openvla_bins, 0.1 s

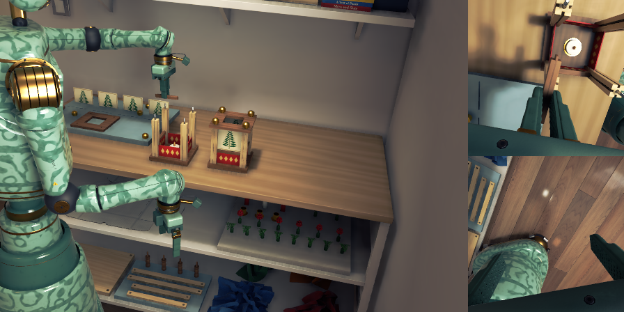R -200 262 1415, -6 88 47, 46 44 -77, 110. L -261 -234 1747, -1 89 45, -29 43 -86, 11. Base. Camera 1625, 6 -88 -47

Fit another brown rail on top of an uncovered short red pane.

128 128 128 128 128 128 255 139 134 127 129 125 126 0 128 128 128
